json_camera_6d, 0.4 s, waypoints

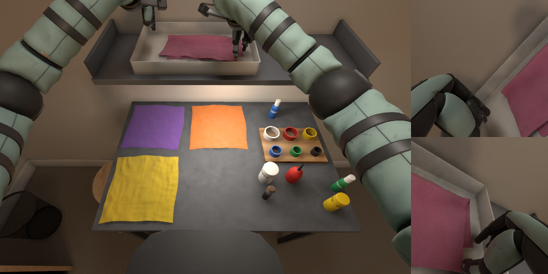R 106 -261 570, 0 57 82, 62 -64 45, 18, tips 13 18 104, 13 61 106, 5 37 63. L -152 -314 540, 0 39 92, -1 92 -39, 0, tips 18 -37 67, 15 -41 105, 5 -36 63. Base. Head 0 52. Camera 691, 0 -57 -82
{"right": {"position": [0.106, -0.261, 0.570], "rotation": [-0.783, -0.512, 0.355, 0.623, -0.643, 0.445], "gripper": 0.018, "thumb": [0.013, 0.018, 0.104], "index": [0.013, 0.061, 0.106], "middle": [0.005, 0.037, 0.063]}, "left": {"position": [-0.152, -0.314, 0.540], "rotation": [1.000, 0.010, 0.001, -0.009, 0.920, -0.391], "gripper": 0.000, "thumb": [0.018, -0.037, 0.067], "index": [0.015, -0.041, 0.105], "middle": [0.005, -0.036, 0.063]}, "base": [0.000, 0.000, 0.000], "head": [0.000, 0.902]}

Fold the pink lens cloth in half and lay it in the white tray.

{"right": {"position": [0.103, -0.254, 0.582], "rotation": [-0.788, -0.505, 0.353, 0.616, -0.655, 0.438], "gripper": 0.018, "thumb": [0.013, 0.018, 0.104], "index": [0.013, 0.060, 0.105], "middle": [0.005, 0.037, 0.062]}, "left": {"position": [-0.152, -0.314, 0.540], "rotation": [1.000, 0.010, 0.001, -0.009, 0.920, -0.391], "gripper": 0.000, "thumb": [0.018, -0.037, 0.068], "index": [0.015, -0.041, 0.105], "middle": [0.005, -0.037, 0.062]}, "base": [0.000, 0.000, 0.000], "head": [0.000, 0.902]}
